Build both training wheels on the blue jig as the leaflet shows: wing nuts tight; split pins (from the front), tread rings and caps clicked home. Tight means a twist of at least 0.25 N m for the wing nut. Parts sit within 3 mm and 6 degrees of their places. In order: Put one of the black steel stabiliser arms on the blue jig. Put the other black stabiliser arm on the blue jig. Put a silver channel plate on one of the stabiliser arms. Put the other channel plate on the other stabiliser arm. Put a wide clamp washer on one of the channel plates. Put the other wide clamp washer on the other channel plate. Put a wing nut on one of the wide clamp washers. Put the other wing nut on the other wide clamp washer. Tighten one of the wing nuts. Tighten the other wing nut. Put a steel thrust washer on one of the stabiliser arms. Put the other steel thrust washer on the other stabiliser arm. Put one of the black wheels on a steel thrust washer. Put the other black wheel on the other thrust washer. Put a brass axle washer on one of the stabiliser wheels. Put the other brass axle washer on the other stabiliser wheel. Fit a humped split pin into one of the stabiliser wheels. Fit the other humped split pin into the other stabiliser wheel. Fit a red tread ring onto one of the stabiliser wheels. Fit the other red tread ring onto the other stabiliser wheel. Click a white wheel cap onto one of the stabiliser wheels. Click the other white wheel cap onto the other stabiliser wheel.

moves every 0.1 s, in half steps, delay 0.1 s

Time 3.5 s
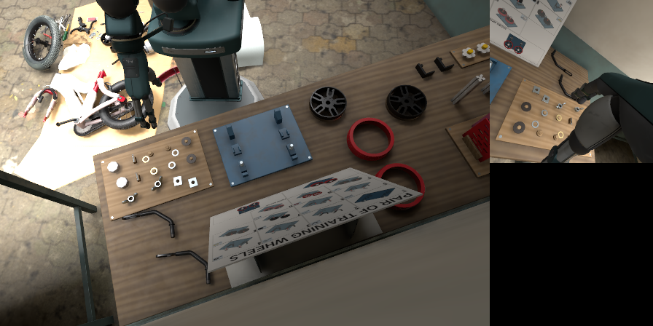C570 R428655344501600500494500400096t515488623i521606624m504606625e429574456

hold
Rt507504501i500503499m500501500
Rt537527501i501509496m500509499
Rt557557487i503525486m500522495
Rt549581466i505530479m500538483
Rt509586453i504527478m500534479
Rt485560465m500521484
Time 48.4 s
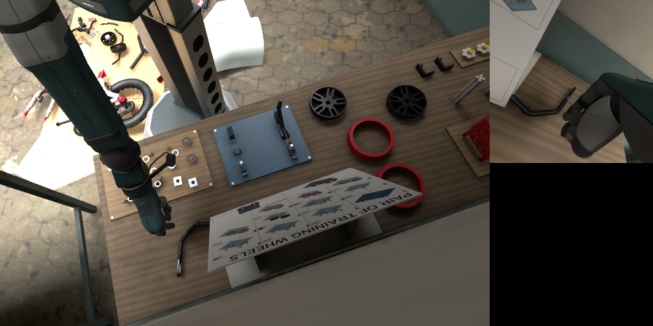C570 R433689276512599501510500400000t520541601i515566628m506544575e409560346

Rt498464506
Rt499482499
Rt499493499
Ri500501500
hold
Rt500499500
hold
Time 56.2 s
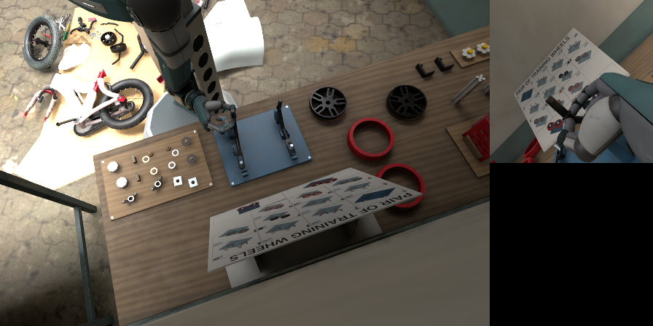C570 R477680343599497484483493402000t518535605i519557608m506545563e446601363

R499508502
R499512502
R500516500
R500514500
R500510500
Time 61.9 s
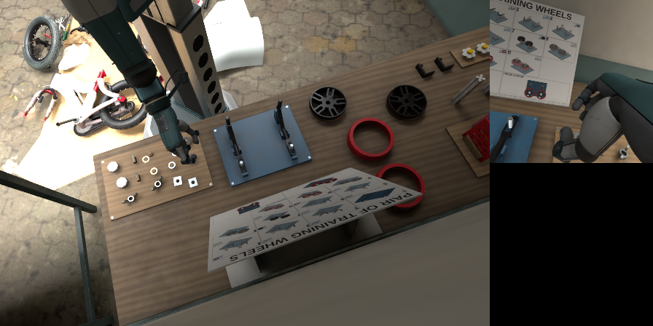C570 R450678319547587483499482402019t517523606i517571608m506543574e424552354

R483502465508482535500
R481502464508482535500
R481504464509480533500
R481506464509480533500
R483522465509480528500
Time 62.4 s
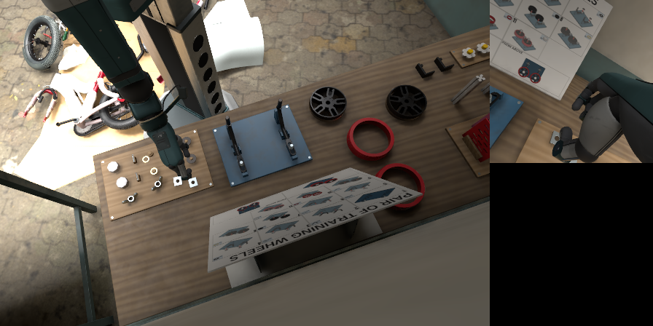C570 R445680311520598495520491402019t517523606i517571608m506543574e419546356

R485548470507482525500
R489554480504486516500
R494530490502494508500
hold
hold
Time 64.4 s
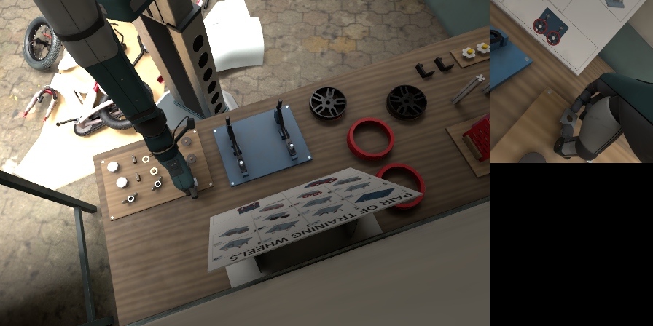C570 R442704305505600502532500405012t517528606i518566608m506543574e420566348

Rt500498499i500499499
Rt500501499i500498498m500500498
Rm500500497
Rt500504499i500497499m500500497
Rm500500497
Rm500500497
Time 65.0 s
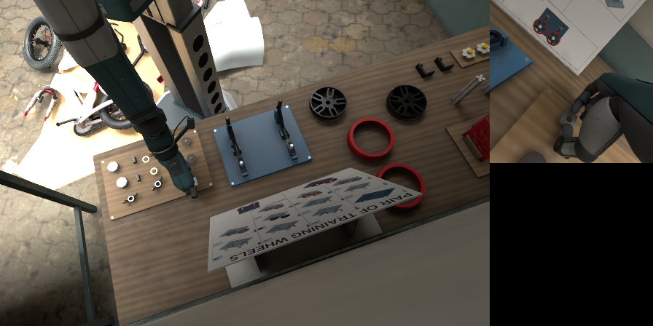C570 R442704305505600502532500405011t518528606i518564607m506543571e420566348

Ri501496499
Rt500503499i501495499m500500497
hold
hold
R499480502t500504498m500501498
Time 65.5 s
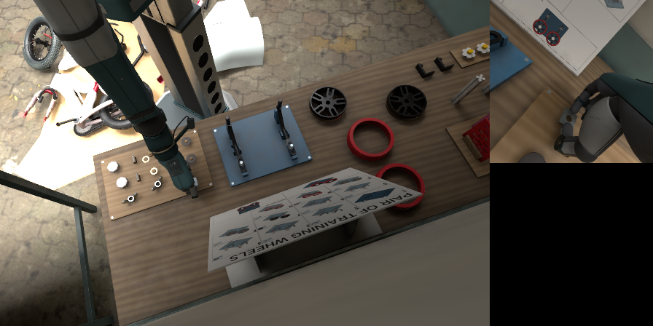C570 R442704305505600502532500405010t518529606i518564608m506543566e420566348

R503456502500498500500
R524436507500494500500
R550434517500488500500i501495497m500501498
R577456526500482500500
R597484533500478500500
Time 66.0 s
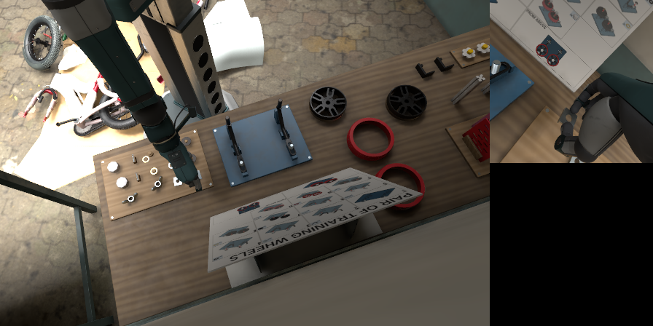C570 R449692308505600502537500407010t518529606i518564608m506545564e421555352

R607498534500478500500
R609500535500478500500
R608500537500478500500
R608498537500478500500
R608498537501480498500
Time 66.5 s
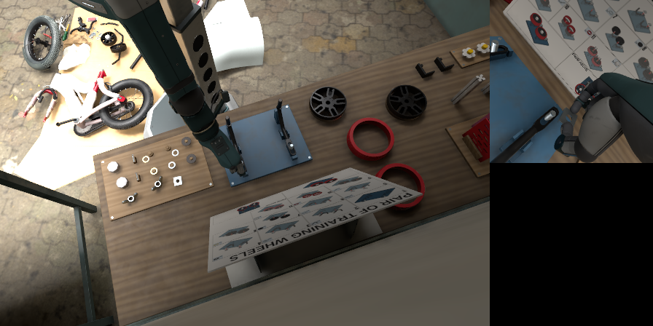C570 R476691316504600503555500417010t518529606i518564608m506545563e435556360

R610500538501480498500
R612500539501480498500
R610500538500482500500
R602506536501482498500
R592512532499486497500
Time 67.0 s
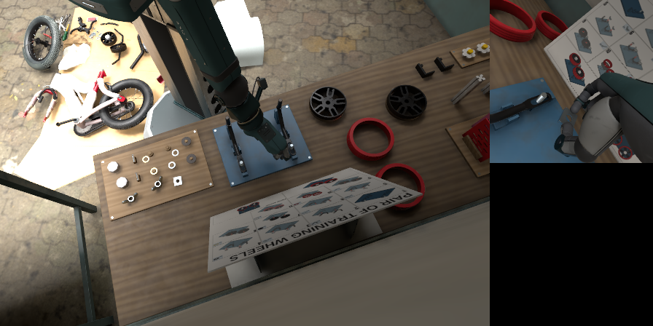C570 R504691325503600504569501428010t518529606i518564608m506545563e447560368

R557510521499492497500
hold
Rt499501499i500496499
R499498502500500500500m500499502
hold
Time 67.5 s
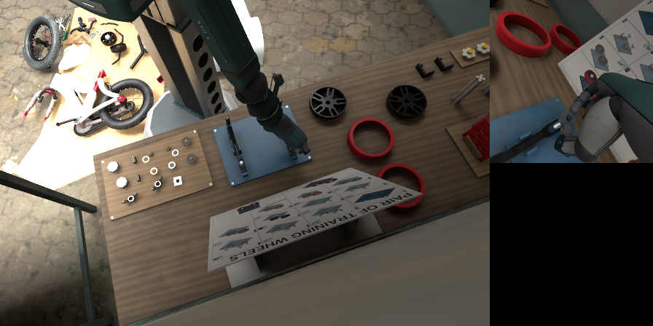C570 R514693328504600504573500431010t518529607i518564608m506545563e452565372

hold
Rm500500502
hold
R498498499
hold
R498500499
hold
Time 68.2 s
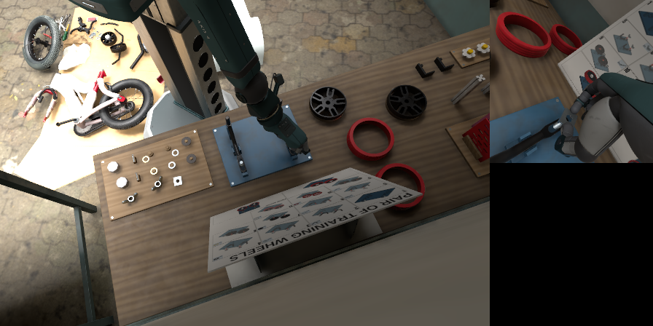C570 R514693328504600504573500431010t517529607i518563608m506544567e452565372

hold
hold
R500500500503508495500
R497504501508516491500
R497506501509520489500
R497506501509518489500
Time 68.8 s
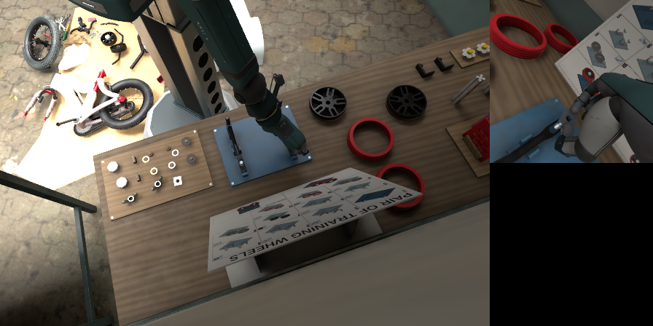C570 R513693328508599507568500426010t517529607i518563608m506544567e452566372

R499506502507512492500
R499506502
R500510500
R500514500501502498500
R497512501505512491500
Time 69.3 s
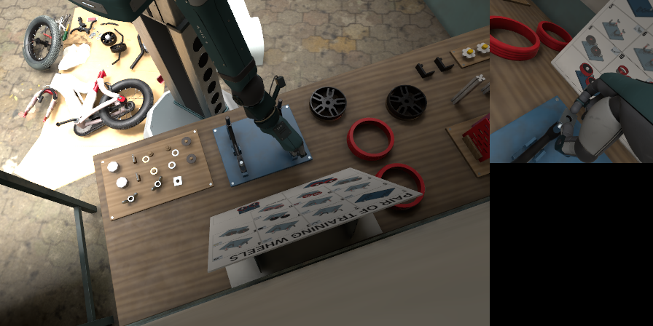C570 R514695328513599510562499421010t517529607i518563608m506544567e452567371

R497510501506520485500
R498510499508522482500
R498506499510524483500
R496504500511524481500
R496504500511524481500
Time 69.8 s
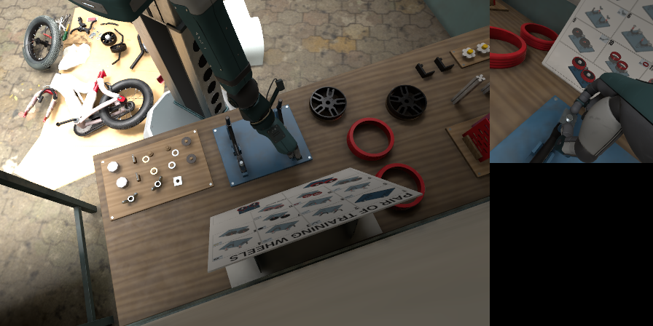C570 R514697328529595513547498412010t517529607i518563608m506544567e452570371

R497504501511524481500
R497502501510522483500i501498499
R497500501507514488500t500501500i500499500
R498500499t500499500i500501500
R498500499500500500500t499496501i499503500
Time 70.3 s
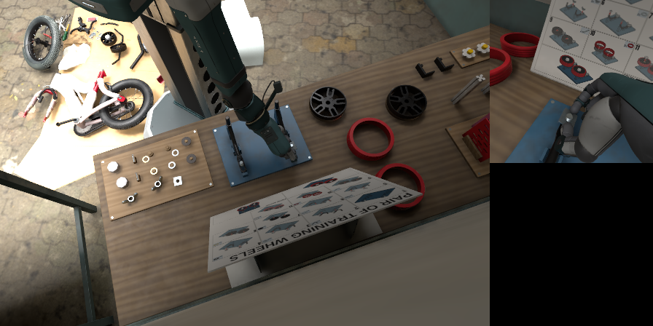C570 R514698329544589515531500405010t517529607i518563608m506544567e452572370

Rt499494500i499506500
Rt499494500i499508500m500499503
Rt500497499i499505499m500499505
Rm500500506
R502500501m500500504
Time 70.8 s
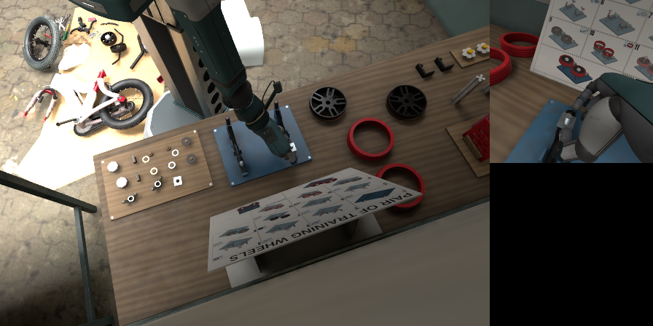C570 R514698328544589514531500405020t516522607i517571608m506543570e452572370

hold
Rm500500501
Rm500500501
hold
R499496502
R499484502
R492474498t500501500
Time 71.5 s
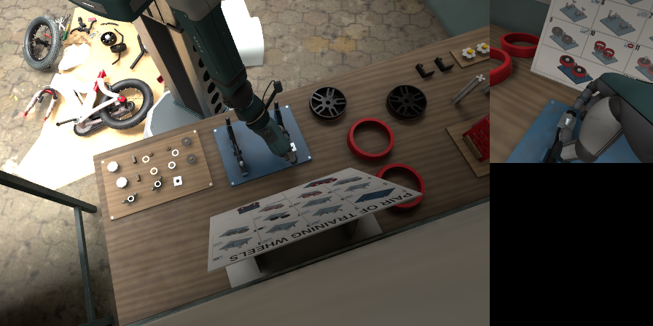C570 R514697329544589515531500405021t517522606i517572607m506543574e452572370

R458476489499504502500i500499500
R420486479497508505500
R399492474499510506500
R395494474499512506500
R397496475499512506500
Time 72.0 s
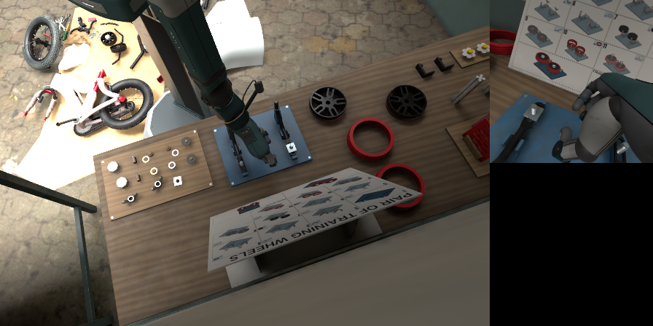C570 R497693325542590511525500403019t517523606i517571607m506543574e447564366

R398494473498512508500
R396494472498512508500
R394494471498514508500
R395496474499514506500
R395496474500516507500
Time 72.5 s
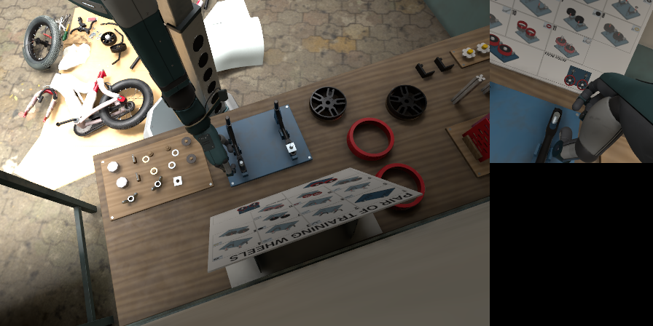C570 R470692318537593505514499401019t517523606i517571607m506543574e435558358

R394494471500516507500
R394494471500516507500
R393494473500516507500
R393494473500516507500
R393494473500518507500
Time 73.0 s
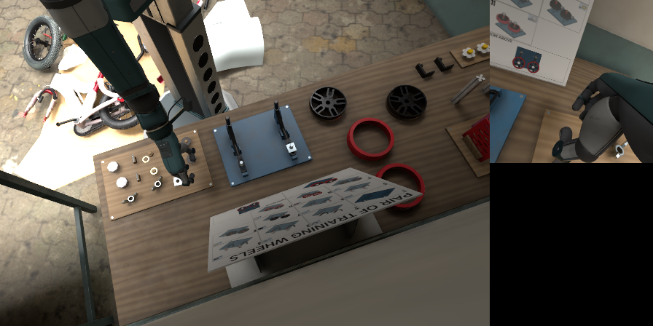C570 R443690311532595500500500400019t517523606i517571607m506543574e420555352

R401494475500516507500
R434496483500510504500
hold
hold
hold
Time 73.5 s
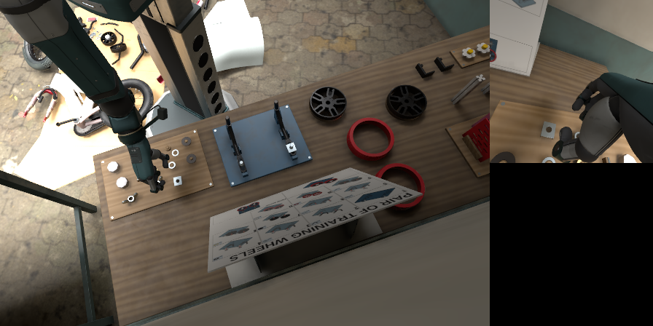C570 R427689307528596497490500400019t517523606i517571607m506543574e409553348

R508530498500498500500
R520556498500496500500
R520562498500496500500
R513548498
R504536500
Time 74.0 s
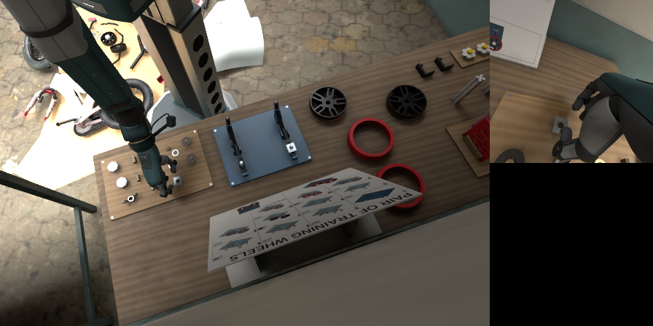C570 R430700307528596498493500400019t517523606i517571607m506543574e411561346

R500528500
R500516500
hold
hold
Rt500504500i500495500
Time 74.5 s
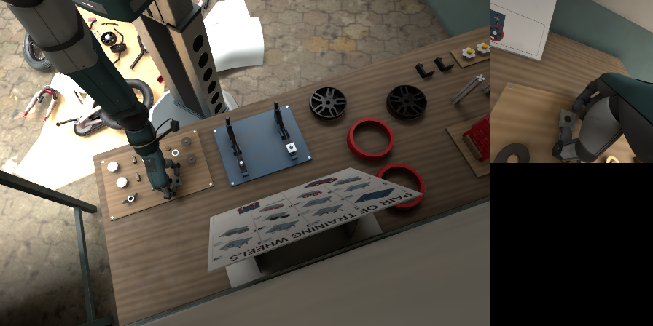C570 R431704307529596498493500400019t517523606i517571607m506543574e412567344

hold
Rt500504500i500495500
Ri500495500
Rt500502500
Rt500498500i500499500
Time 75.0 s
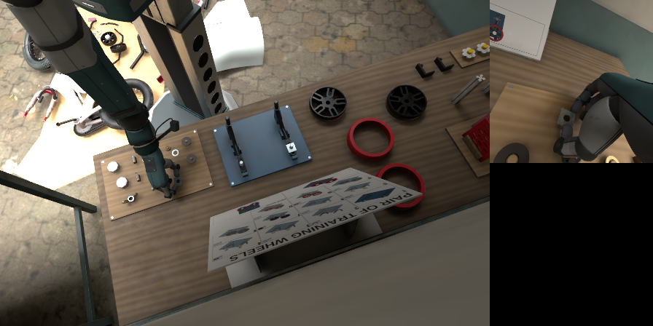C570 R430704307529596498493500400013t517527607i517565608m506543574e412567344

Rt500501499i501498499m500500499
Rt500504498i501496498m500500497
Rt500503499
Rt500504499i500495498m500500497
Rt500505498i500494498m500500497
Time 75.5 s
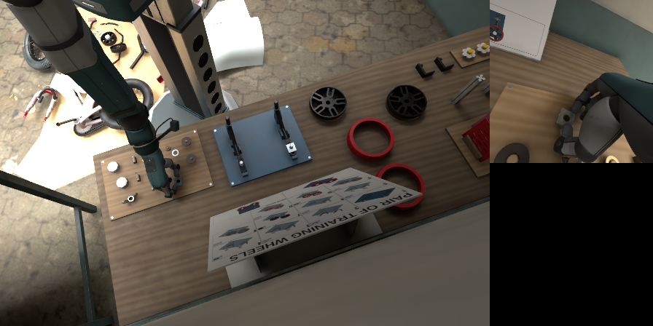C570 R430704307529596498493500400011t517527606i518564607m506543571e412567344

Ri501494498m500500497
Rm500500497
hold
R500486500m500500497
R502466501500498500500
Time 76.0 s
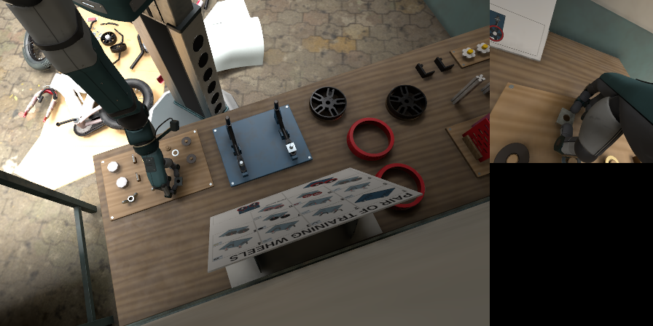C570 R430704307529596498493500400011t518528607i518564608m506544567e412567344

R527462506501490503500m500500497
R562472513500478507500
R587482518499470509500t500503498i501495498m500501498
R594486517499468509500t500502499i501496499
R595484520498468508500i501495498m500501500
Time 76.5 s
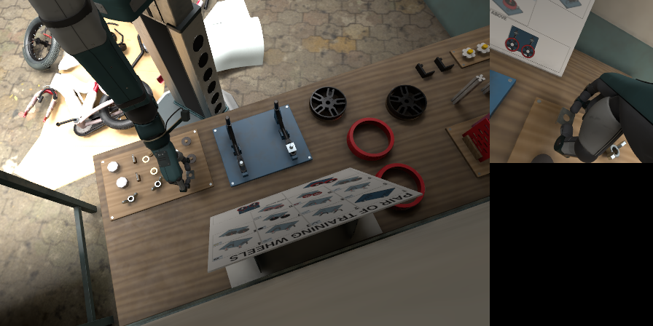C570 R443697309524597502509500400011t518528607i518564608m506544563e418560349

R596484521498468508500i500496498m500500501
R597484524498470508500t499501499m500500502
R598484522498470508500i500497499
R595488523498470508500m500500502
R591494522498472508500
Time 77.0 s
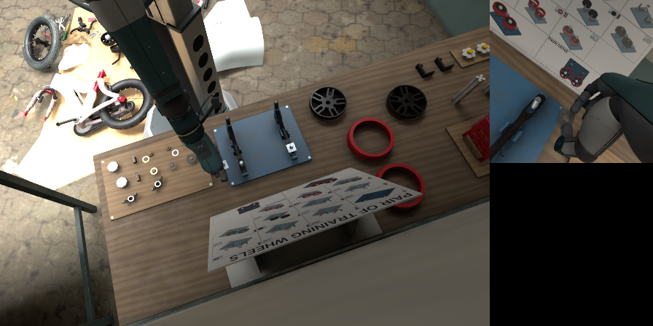C570 R467693314515599506537500407011t517528607i518564608m506545565e431557356

R564498516498482503500
R530498508499492502500
hold
hold
Rm500500501
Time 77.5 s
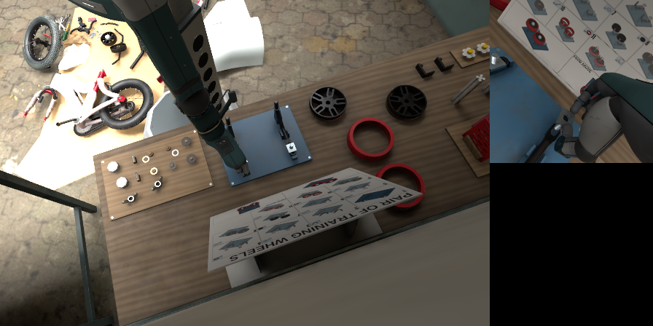C570 R478693316511599506547500412011t517528607i518564608m506544566e437558360

hold
hold
R500502500
hold
R500500500
hold
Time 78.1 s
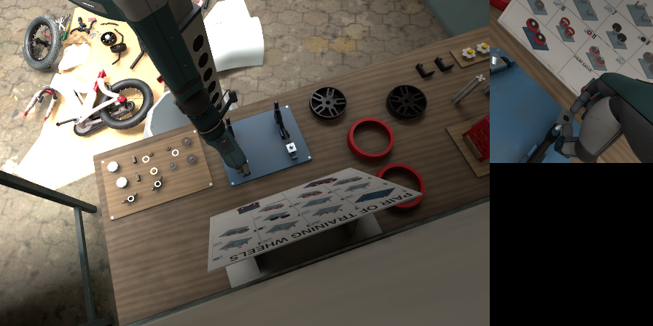C570 R478693316511599506547500412011t517528607i518564608m506544567e437558360

hold
R497504498504508498500
R493508496507514495500
R492510498
R496508500501504498500
R499510502501502498500
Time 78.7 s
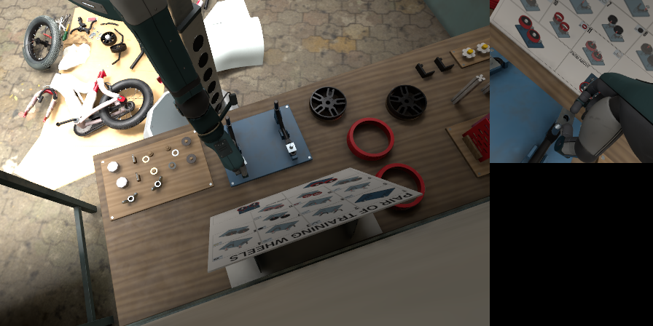C570 R477694316514599509541502409011t517528607i518564608m506544567e437559360

R500514500502504497500
R498516499502512492500
R497514501503520483500
R496510502503524479500
R496504502503524479500t500501499i500498499
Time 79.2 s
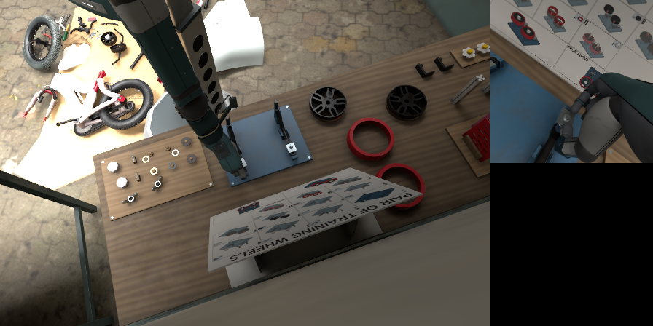C570 R477697316521597509534501406011t517528607i518564608m506544567e437563359

R497502501503516488500i500499500
Rt500499500i500501500
Rt500496501i500503500
R500500500500500500500t499494500i499505500
Ri499507500m500499503
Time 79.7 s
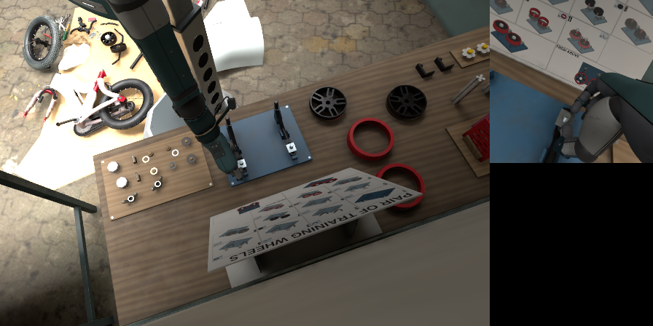C570 R477698316532595508523500403013t517527607i518565608m506544567e437564358

Rm500499505
Rm500500505
Rm500500504
hold
hold
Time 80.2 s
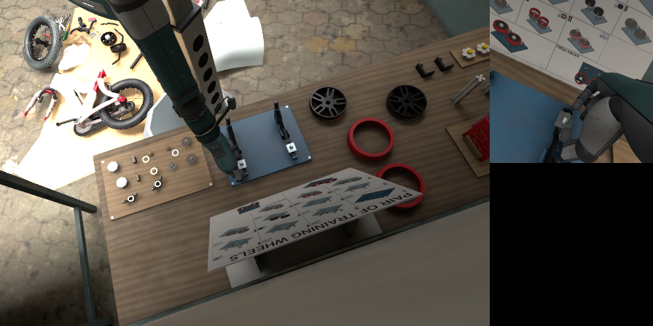C570 R477698316532595508523500403021t516522607i517572608m506544573e437564358

R500484500m500500501
R495470501499498502500t500499499i500501499
R465470508496496507500
R432480514494492515500t500499500i500501500
R415484516494490518500
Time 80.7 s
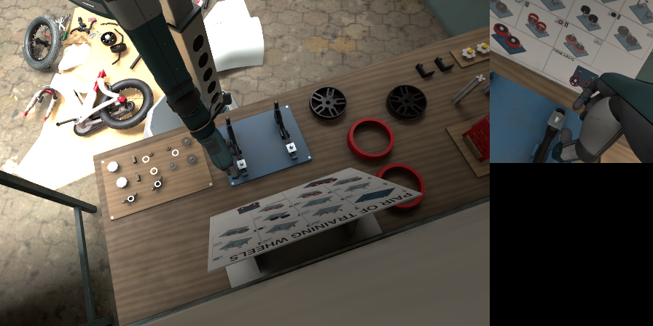C570 R472693317528596506525499403022t516521606i517573607m506543574e436560358

R412484516493490519500
R412484516493490519500
R412484516493490519500
R412484516496492519500
R418486515497492517500
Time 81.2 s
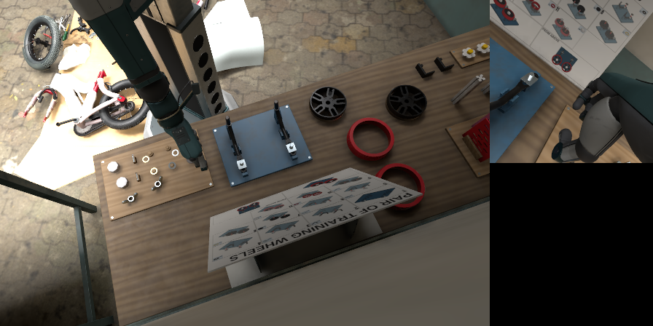C570 R449689322511599503534499406023t516521607i517573608m506543574e426551356

R445490508497496512500
hold
hold
hold
hold
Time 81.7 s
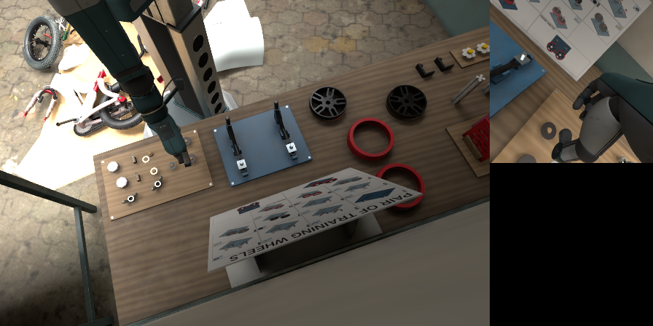C570 R440688323505600502536500407023t516521607i517573608m506543574e420548355

R500532500500500500500
R503560502
R503566502
R502550501500498500500
R499536502
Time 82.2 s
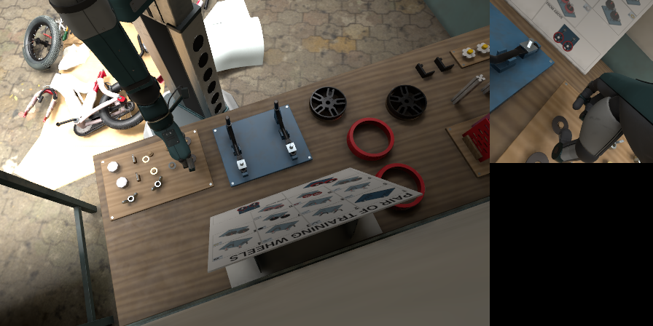C570 R440698323505600502536500407023t516521607i517573608m506543574e422557352

R500528500
R502516501
hold
R500498500
Rt501505500i501495500
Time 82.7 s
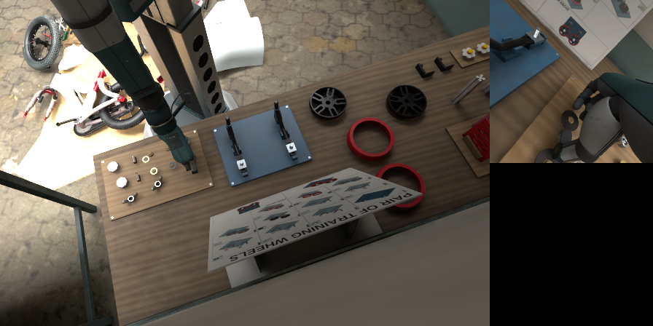C570 R441703324504600502537500407023t516521607i517573608m506543574e423563350

hold
Ri501495500
Rt500502500i500495500
R498500499i500495500
Rt500502500i500495500
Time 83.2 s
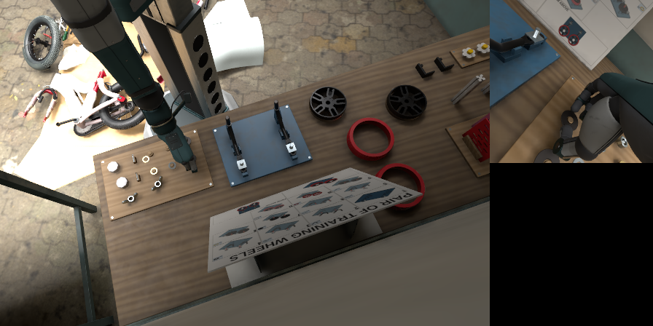C570 R441703324504600502537500407014t517526607i517566608m506543574e423563350

Rt500499499i500499499
Rt500502498i501498498m500500498
Rm500500497
Rt500504499i500496499m500500497
Rt500504499i500495499m500500497
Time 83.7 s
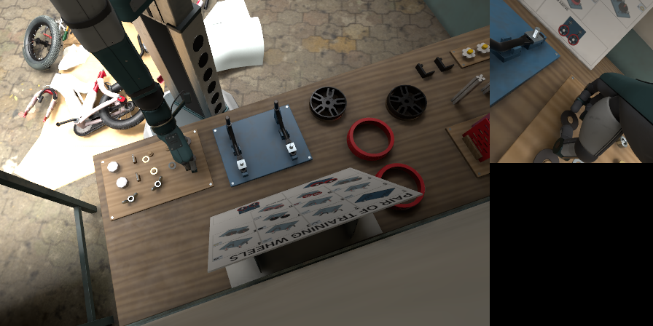C570 R440703324504600502537500407014t517526606i518565607m506544572e423563350

Ri501494498m500500497
Rm500500497
R500498500
R500480500m500500497
R504458500
